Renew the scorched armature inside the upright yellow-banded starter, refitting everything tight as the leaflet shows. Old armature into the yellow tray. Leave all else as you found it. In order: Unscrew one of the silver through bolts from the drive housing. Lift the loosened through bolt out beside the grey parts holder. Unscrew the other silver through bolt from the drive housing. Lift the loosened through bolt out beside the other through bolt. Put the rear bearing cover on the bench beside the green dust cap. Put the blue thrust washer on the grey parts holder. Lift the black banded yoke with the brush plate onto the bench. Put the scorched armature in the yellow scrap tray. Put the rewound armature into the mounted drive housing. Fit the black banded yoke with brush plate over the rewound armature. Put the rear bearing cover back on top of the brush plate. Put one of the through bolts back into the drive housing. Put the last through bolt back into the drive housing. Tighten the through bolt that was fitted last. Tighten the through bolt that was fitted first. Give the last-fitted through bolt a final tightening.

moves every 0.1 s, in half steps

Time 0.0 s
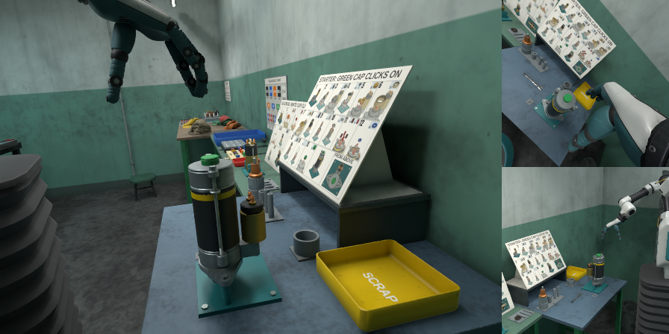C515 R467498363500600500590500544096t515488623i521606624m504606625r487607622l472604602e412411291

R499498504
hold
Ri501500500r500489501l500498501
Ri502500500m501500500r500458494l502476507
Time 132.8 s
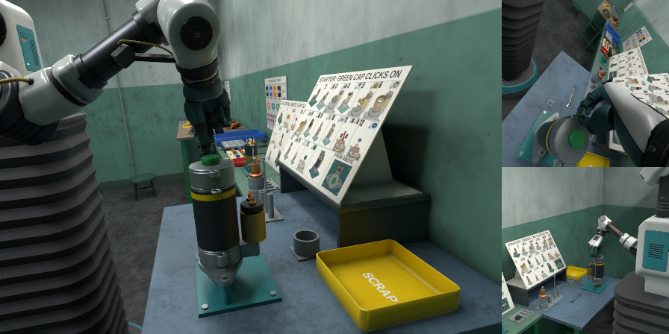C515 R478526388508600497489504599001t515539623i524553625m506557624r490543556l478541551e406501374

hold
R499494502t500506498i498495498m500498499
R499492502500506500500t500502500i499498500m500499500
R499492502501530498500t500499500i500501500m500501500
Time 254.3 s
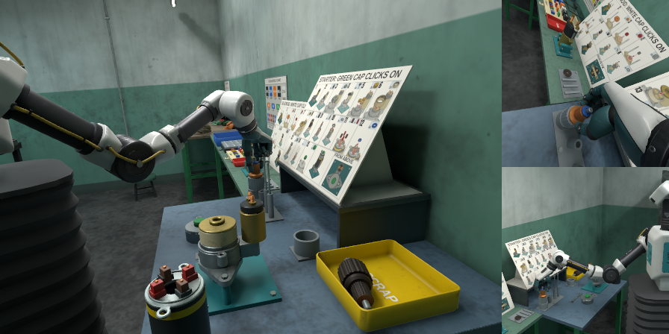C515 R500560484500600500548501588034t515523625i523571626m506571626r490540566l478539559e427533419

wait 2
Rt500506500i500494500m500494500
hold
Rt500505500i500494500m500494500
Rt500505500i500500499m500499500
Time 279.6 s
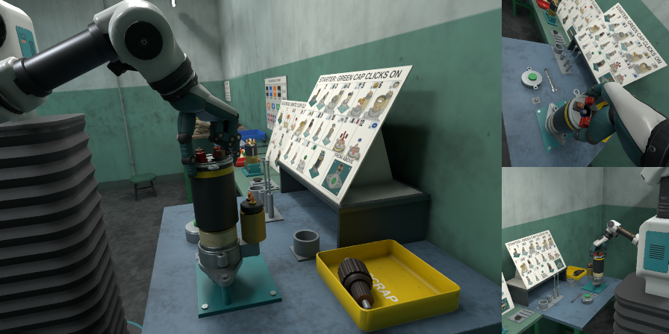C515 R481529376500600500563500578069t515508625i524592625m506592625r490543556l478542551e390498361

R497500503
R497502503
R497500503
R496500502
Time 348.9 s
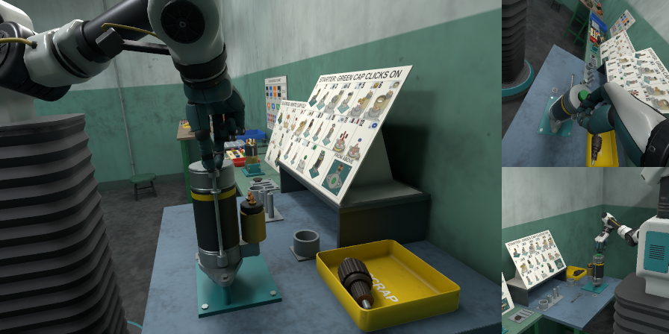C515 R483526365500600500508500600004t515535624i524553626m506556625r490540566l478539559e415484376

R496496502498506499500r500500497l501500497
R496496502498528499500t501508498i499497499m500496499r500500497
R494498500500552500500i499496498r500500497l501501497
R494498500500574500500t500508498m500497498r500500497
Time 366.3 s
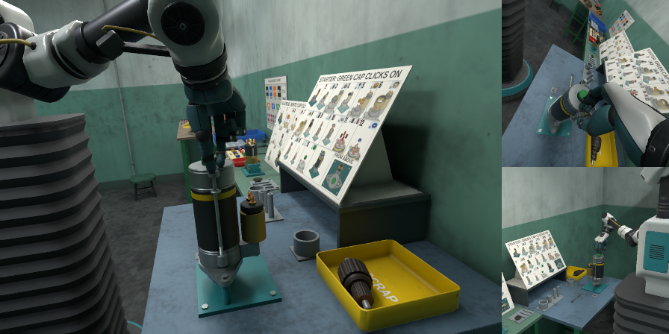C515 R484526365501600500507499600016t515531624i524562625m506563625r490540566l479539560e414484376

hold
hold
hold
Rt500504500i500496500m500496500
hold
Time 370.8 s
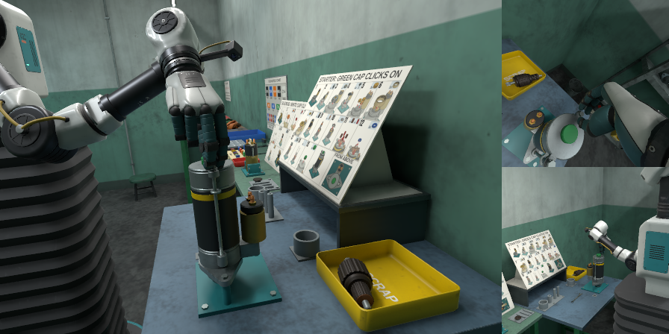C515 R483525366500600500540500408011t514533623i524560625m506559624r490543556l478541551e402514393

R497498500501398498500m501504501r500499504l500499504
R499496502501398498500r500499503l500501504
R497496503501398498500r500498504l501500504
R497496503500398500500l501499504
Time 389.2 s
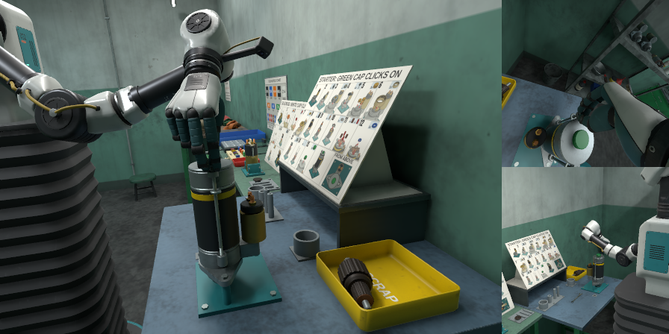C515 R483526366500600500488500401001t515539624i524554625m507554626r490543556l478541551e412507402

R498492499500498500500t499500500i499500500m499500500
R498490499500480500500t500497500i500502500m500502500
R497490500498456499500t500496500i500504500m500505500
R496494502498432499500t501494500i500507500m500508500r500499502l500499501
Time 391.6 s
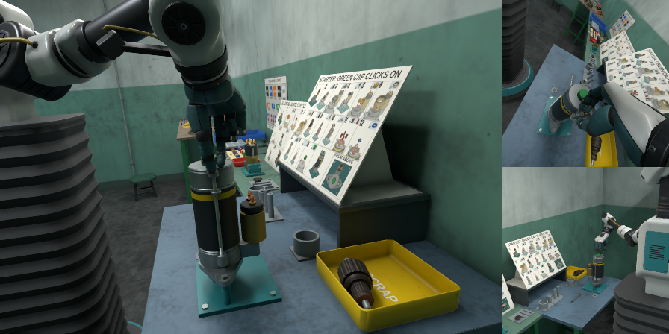C515 R484526365500600501508499600016t515531624i524562625m506563626r490540566l478539559e415483376

hold
hold
R495500503t500501500m500498500
Rt500505500i500496500m500495500
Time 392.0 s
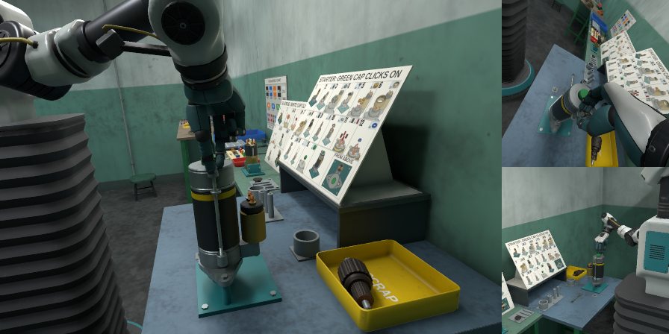C515 R483526365500600500507500600015t515532624i524561625m506562626r490540566l478539559e415483377

Rm500495500
Rt500505500i500496500m500494499
Rt500504500i500495500m500494500
Rt500499500m500495500
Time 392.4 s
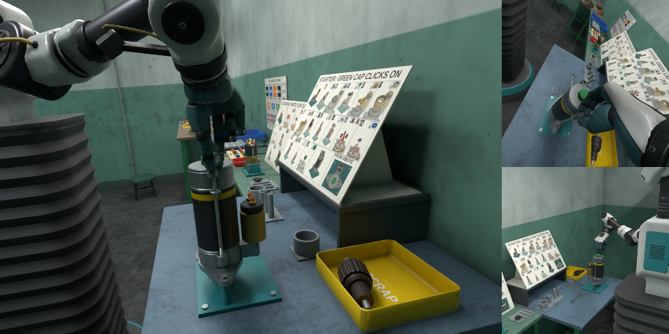C515 R483526365500600500507500600005t515536625i524557625m506554626r490540566l478539559e415483377

Ri500495500m500495500
Ri500495500m500500499
Rt500504499i500499499m500498499
Rt501509498i499498498m500497498r500500499l501500499
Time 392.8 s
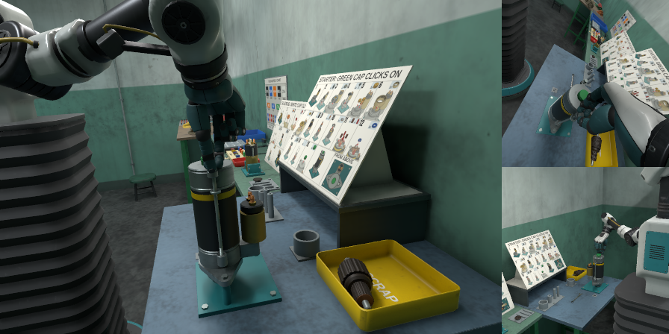C515 R484526365500600500507500600003t515535624i524554625m506553625r490540566l478539559e415483377

Rt501512497i498497498m500495498r500500497l501500497
R496498499500516500500t501512496i498495498m500494497
R496498499500540500500r500500497l501500497
R494500500498562499500t501510497m499494497r500500497
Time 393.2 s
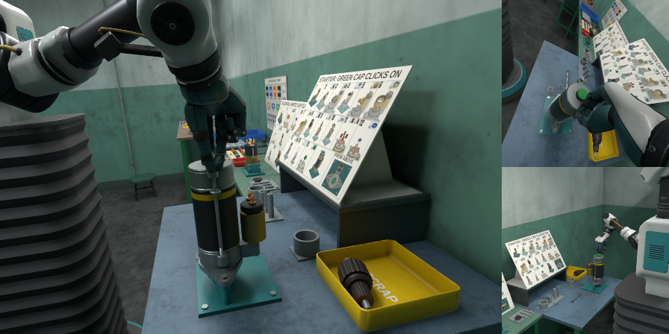C515 R484526365500600500525500597001t515538624i523554625m507553625r490540562l479539556e411487373

R494500500498578499500i499495499l500500498
R494500500500586500500i499496499r500500497l500500498
R496500502502590501500
R496500502501588498500m500492496r500501497l500501498
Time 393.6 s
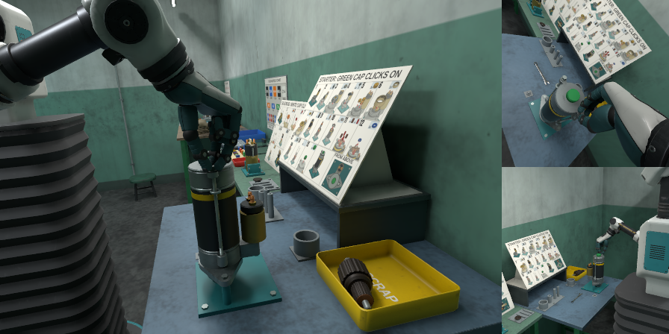C515 R483526365500600499571501570000t514539624i524554625m506554626r490540559l479539554e391494359

R496500505501588498500
R496500505501586498500
R496500505500586500500r500501499l500501499
R498500506500594500500
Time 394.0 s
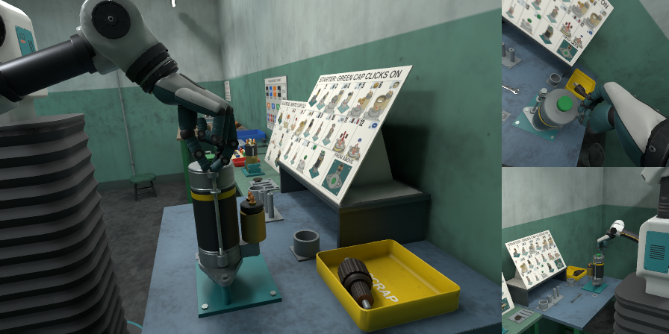C515 R483526365500600500599500516001t515539624i524554625m507554626r490541557l478541552e381497355

R499500504500604500500
R499500504500606500500r499501499l500501499
R499500504500608500500i499494498m499492496
R499500504500608500500
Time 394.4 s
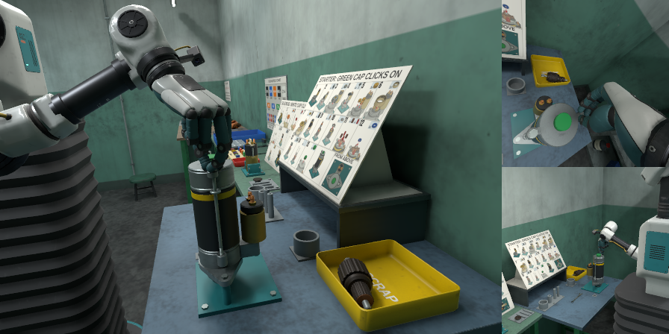C515 R483526365501600500577500436000t514538624i524554625m506553625r490542556l478542551e389513375

R497500503500610500500
R497500503500608500500
R497500503499604502500
R497500503499592502500
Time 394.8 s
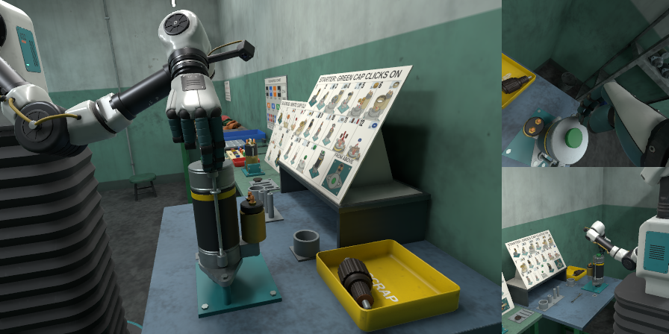C515 R483526365501600500521500402000t513538624i524553625m506554626r490542556l478542551e405512397

R497500503500572500500
R497500503500538500500t505509497i499497498r500501499
R496500502500514500500
hold
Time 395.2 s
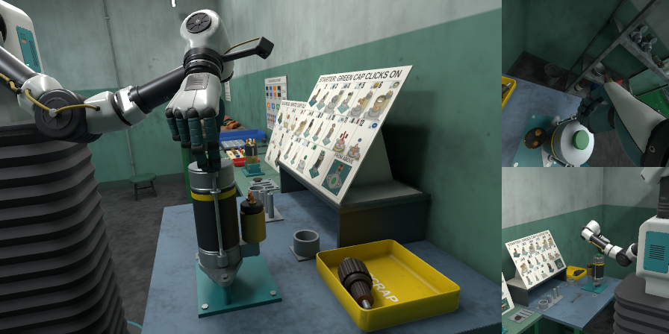C515 R483526365500600500488500401001t514538624i524554625m506553626r490543556l478542551e412507402

hold
hold
hold
Ri498495499m499491496
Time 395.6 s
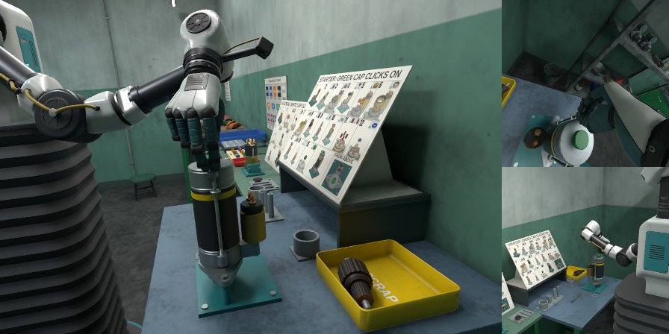C515 R483526366500600500488500401000t515538624i524554625m506553625r490543556l478542551e412507402

R499500502
Rt501506498i499496499m500495497
Rt500502500i500498499m501504502
R497498500t500498500i500501499m501508503
Rt499496500i500503499m500510503
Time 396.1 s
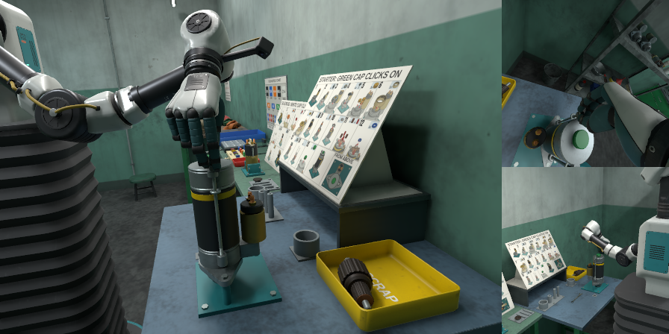C515 R483526366500600500488500401000t516538624i525556625m506547622r490543556l478542551e412507402

Rt499494500i500505499m500513503r500500501
Rt499492500i500506500m500518504r500499502l500499501
Ri499506501m501517504r500498506l501498505
Rt500495501i499502501m501505501r500499504l501497505
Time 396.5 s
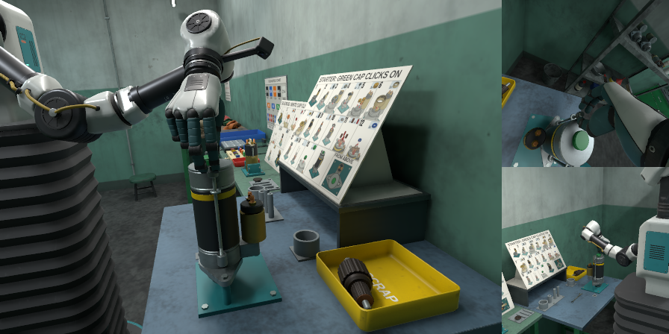C515 R483526365500600500487500401016t515532623i524562625m506564626r490541558l478541553e412507402

Rt500496501m500498499r500499506l501499505
Rt500496501r500499505l500499504
R497496503500498500500l500500503
R497488503500490500500t500497501r500500502
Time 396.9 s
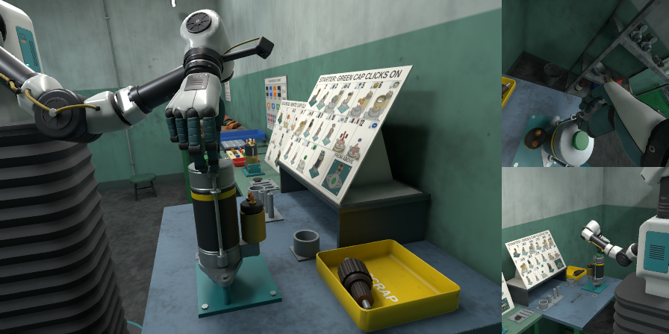C515 R483526365500600500488500401017t515530624i524563625m506563625r490540565l478539558e412507402

R496478505498482499500
R494470510498474499500t500502500
R492470522498468499500t500503500
R489480541497466497500t500503500
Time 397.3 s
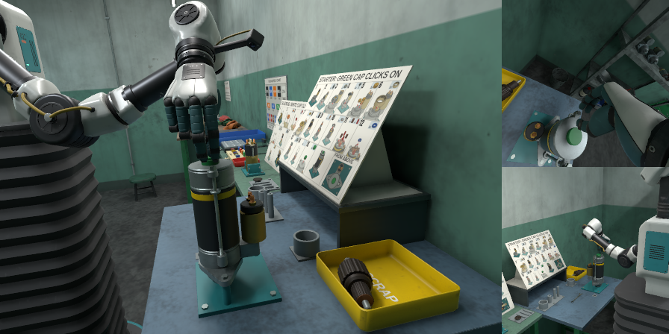C515 R483521367501600500506499400018t515530625i524562625m506563625r490540566l478539559e409509401

R486492556497464497500
R485496564498464496500
R485496564497464495500
R485498561497464495500
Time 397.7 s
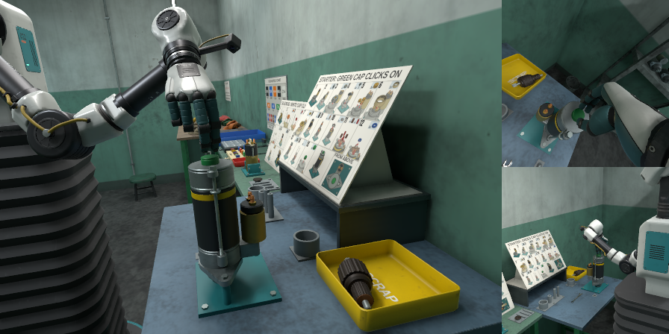C515 R480521380504600498532497405016t515531625i524562625m506563625r490540566l478539559e403517406

R483502557497464497500
R487508539497466497500
R493516523498468499500
R496518510500474500500
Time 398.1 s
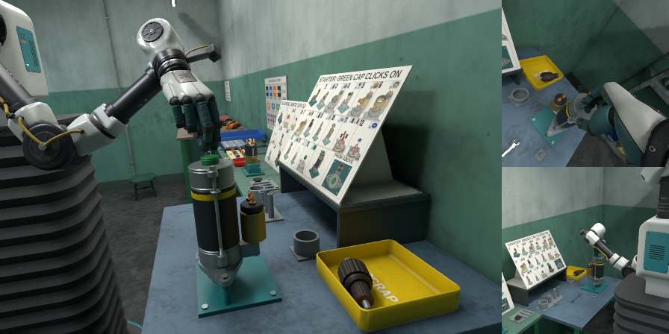C515 R478523388506600497554494416016t515531625i524562625m506563625r490540566l478539559e396523409

R497512503500482500500
R497506503498490499500
R497500503498488499500
R497496503497468500500
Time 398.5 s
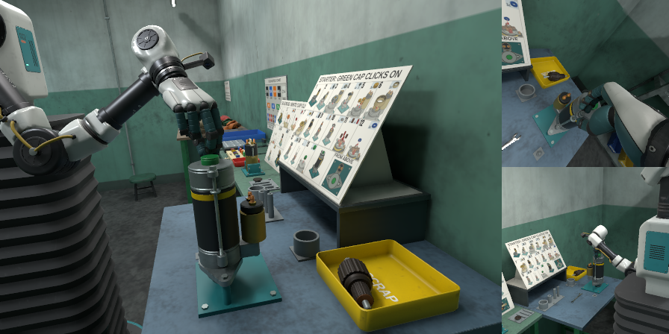C515 R478525389507600497563493423016t515531625i524562625m506563625r490540566l478539559e393524406

R497496500496444502500
R498496499495420503500
R497496497495404503500
R497496500495398503500
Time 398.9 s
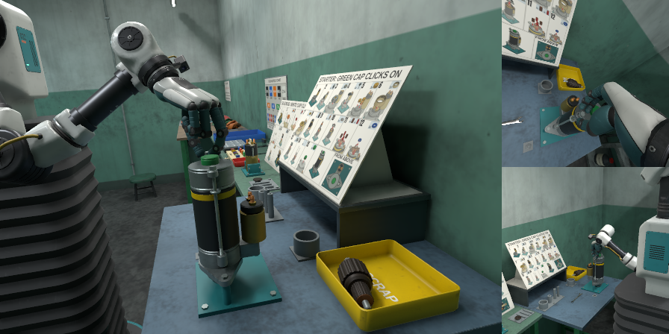C515 R478525388506600496594493466016t515531625i524562625m506563625r490540566l478539559e386522388

R496496502495396503500
R496494505496398502500
R499494504496400502500
R500496503497404503500
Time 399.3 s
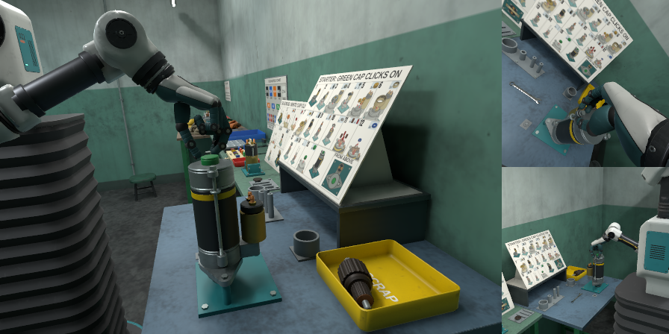C515 R478525388506600496595495531016t515531625i523562625m506563625r490540566l478539559e381507362

R502496501497406503500
R502494501496404502500
R502494501495402503500
R502496501495406503500
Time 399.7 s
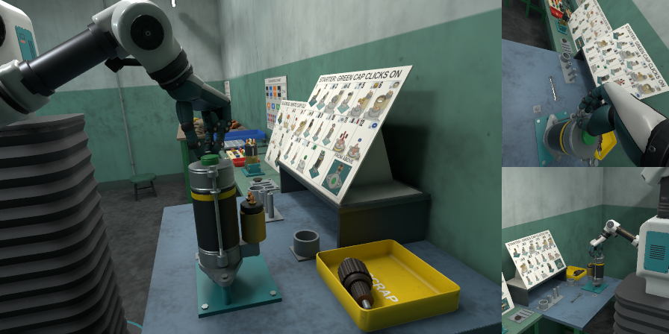C515 R478525388506600497546500589016t515531625i523562625m506563625r490540566l478539559e391501364

R500496503495412503500
R497496503496426502500
R497496503496448502500
R496498502497468500500
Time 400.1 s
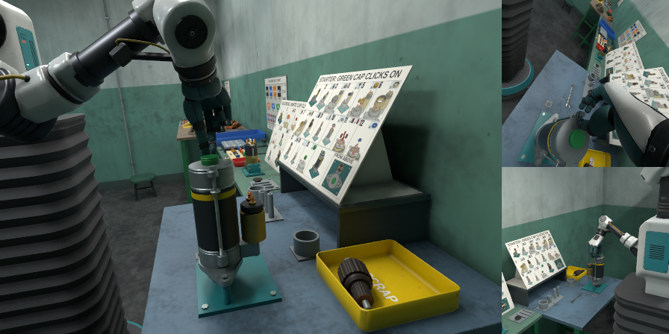C515 R478525388507600498494503600016t515531625i523562625m506563625r490540566l478539559e405499376

R496498502499486502500
hold
hold
hold
hold
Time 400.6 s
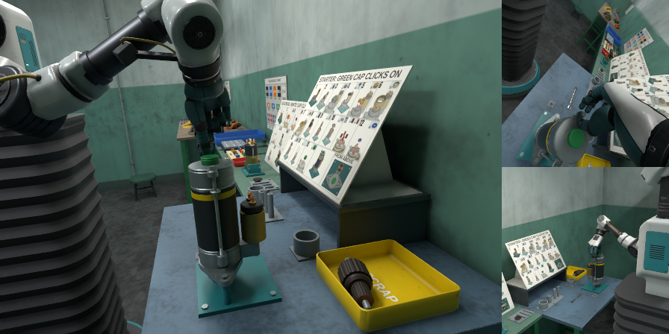C515 R478526388506600498488503599016t515531625i523562625m506563625r490540566l478539559e407499378

R499496502
R500496500
hold
hold
Rt500503500i500497500m500499501
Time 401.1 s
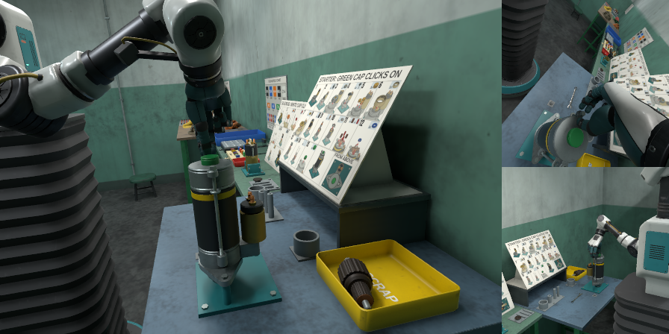C515 R479526388506600498488503599016t515531625i523562625m506563625r490540566l478539559e408498379

Rt500506500i500495500m500496501
Ri500495500m500495500
Rt500506500i500494500m500494500
Rt500505500i500494500m500494500
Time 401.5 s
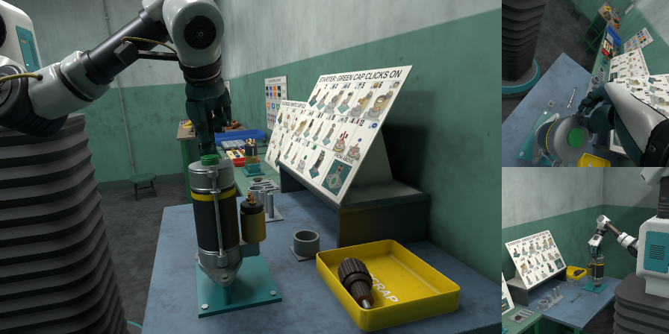C515 R479526388506600497488503599006t515537625i524557626m506557626r490540566l478539559e408498379

Rt500500499i500500499m500495500
Rt501505499i499497499m500499499
Rt501509497i499495498m500498498r500500499l501500499
Rt501510497m500498498r500500497l501500497
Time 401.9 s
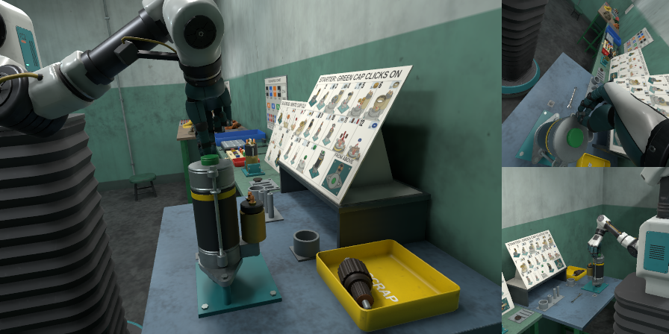C515 R479526388506600497488503599002t515538625i524556626m506555625r490540566l479539559e408498379

R496498502501520498500
R496498502503546497500r500500497l501500497
R496498502504574498500t501509497m500498499r500500497
R496498502505592497500t501510496i498495498m500497498l500500498
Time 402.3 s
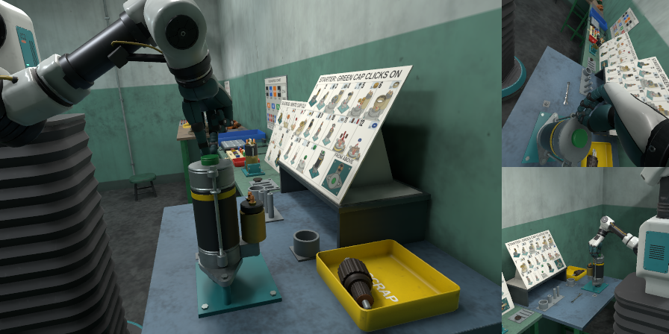C515 R479525388506600497518502598001t515539624i524555626m506555625r490540562l479539555e399501371

R496498502507600495500t501511496i498494498m500496498r500500497l500500498
R497498503507600495500l500501498
R499500504508598497500t502510497m500495498r500501497l500501498
R499500504508596497500
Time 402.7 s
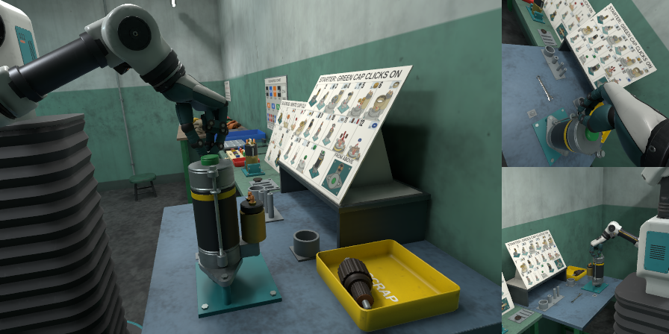C515 R478526388506600497578497562001t514539624i524555626m506555625r490540558l479540553e383503360

R500498503505598497500l500501499
R500498503505598497500r500501499l500501499
R500500503505602497500
R502500501505602497500
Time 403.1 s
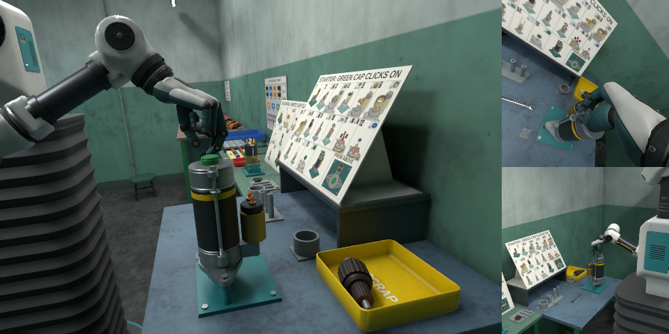C515 R478526388507600498600493496000t515539624i524555626m506554624r490542557l478541551e381516374

R502498501504604498500t501511496m500497499r499501499
R502500501504604498500
R502500501506606500500
R502500501506608500500
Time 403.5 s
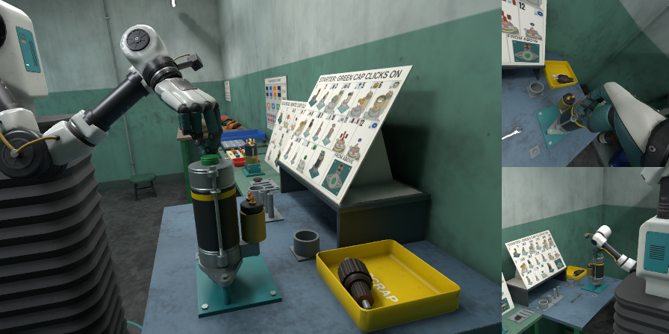C515 R478526388507600498576493436000t515538624i524555626m506553624r490542556l478541551e392524403

R500500500506604500500m500499500r500501499
R500498500504588498500
R500498500503570500500
R499494502500538500500
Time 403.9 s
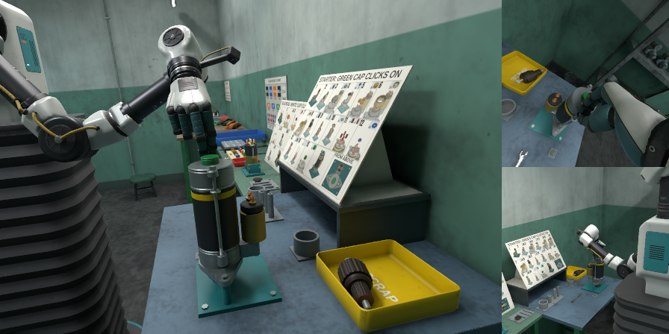C515 R478526388507600498513497401001t515538625i524554625m506553624r490543556l478541551e403518415

R499492502500514500500
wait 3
Rt502514495m499500500
hold
hold
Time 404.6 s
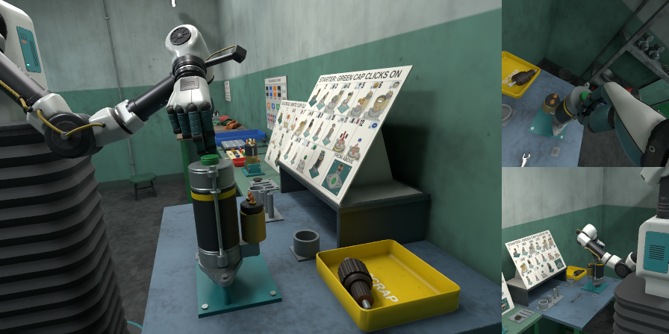C515 R479525389507600497506497400000t514538624i524554625m505554624r490543556l478541551e404517416

hold
R498494499500498500500t502509497i499497499
R498494499500492500500t500503500i500499500
R498494499497470500500t500499500i500501500m500501500
R497496500496446502500t500497500i500504500m500504500
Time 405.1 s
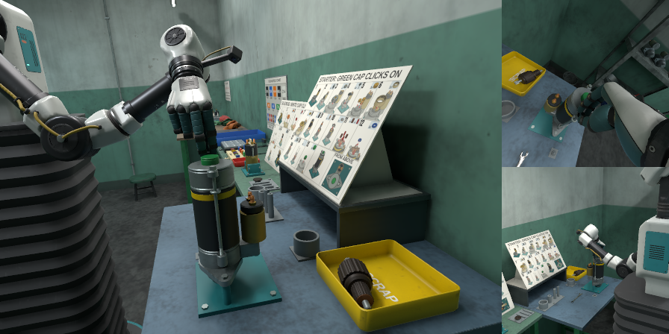C515 R479525388507600497521496402004t514536625i524554625m505554624r490543556l478541551e402519415

R496496499495422503500t500496499i500507500m500506500r500500501
R496496502495408503500t500495499i500507500m500508501r500499502l501498503
R496496502493402502500t501496499m501505501r500498506l501498506
R496496502493398502500t501498500r500499504l500500504
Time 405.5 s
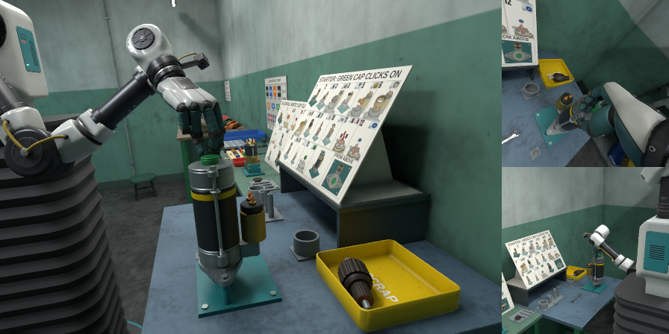C515 R478525388507600497577493436016t515531624i523562625m506562625r490541560l479539555e392524403

R497496503493398502500r500497504l500500502
R497496503495398503500t500501500r500498503l500500502
R497498503495400503500t500501500r500499503
R497498503495400503500
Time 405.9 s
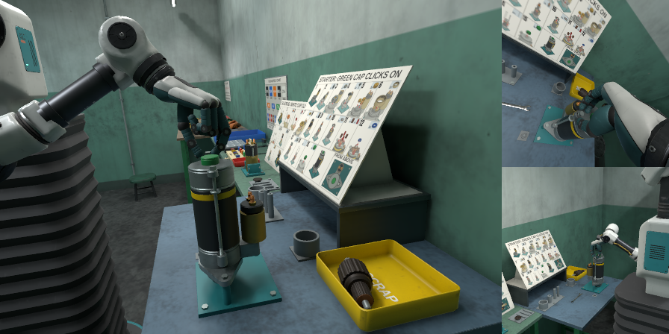C515 R478525388506600496600494504016t515531624i523562625m506562625r490539564l478540558e382517375

R497496503495400503500r500500502l500500502
R499496502497402503500r500501502
R499496502497404503500
R502496501497404503500
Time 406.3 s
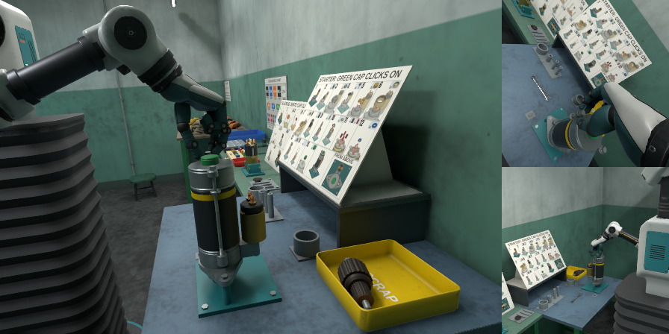C515 R478525388506600496579497561016t515531624i523562625m506562625r490540566l478540559e383503360

R502494501495402503500
R502494501495400503500l501499500
R500496503495408503500
R499496504496418502500
